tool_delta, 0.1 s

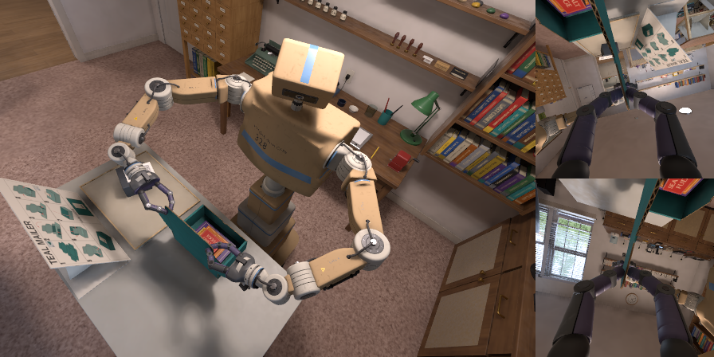R -219 747 397, 70 31 -64, 61 21 77, 2, tips 0 -8 146, 0 11 146. L -57 747 271, -79 32 53, -60 -21 -77, 2, tips 0 9 146, 0 -9 147. Base. Camera 1932, 12 79 59, 99 -15 0

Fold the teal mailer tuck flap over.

R503506502503502489498t500503500i500497500 L503494501496501511498t500493498i500510496 B500500500
